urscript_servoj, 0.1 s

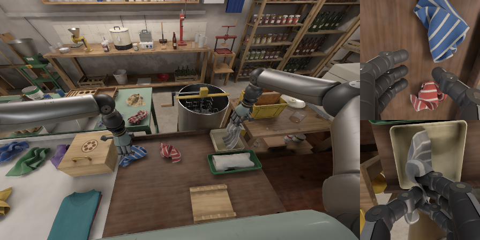R joints 98 47 -114 69 -75 11 21, 603 -429 212, 0 -1 -100, -2 100 -1, 0, tips 0 -5 143, 23 2 145, 0 12 148, -23 0 144. L joints 97 42 -112 104 -72 1 -30, 507 232 186, -1 0 -100, 100 -1 -1, 32, tips 0 26 145, 23 -24 147, 0 -24 146, -23 -24 147. Torso joints 851. Base. Camera 136 -9 778, 68 -7 -73, -11 -99 0
servoj([1.7161, 0.8271, -1.9958, 1.2103, -1.3073, 0.1926, 0.3737]) # right
rq_move(255) # right
set_thumb([0.000, -0.005, 0.143]) # right
set_index([0.023, 0.002, 0.145]) # right
set_middle([0.000, 0.012, 0.148]) # right
set_ring([-0.023, 0.000, 0.144]) # right
servoj([1.6852, 0.7387, -1.9526, 1.8153, -1.2599, 0.0148, -0.5152]) # left
rq_move(190) # left
set_thumb([0.000, 0.026, 0.145]) # left
set_index([0.023, -0.024, 0.147]) # left
set_middle([0.000, -0.024, 0.146]) # left
set_ring([-0.023, -0.024, 0.147]) # left
set_torso([0.851])
set_base([0.000, 0.000, 0.0000])

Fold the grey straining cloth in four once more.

servoj([1.7771, 0.8091, -2.0535, 1.2511, -1.3001, 0.2288, 0.4244]) # right
set_thumb([0.000, 0.001, 0.140]) # right
set_middle([0.000, 0.002, 0.144]) # right
servoj([1.6900, 0.7403, -1.9507, 1.8179, -1.2639, 0.0183, -0.5141]) # left
set_index([0.023, -0.024, 0.146]) # left
set_torso([0.848])
set_base([0.000, 0.000, -0.0002])
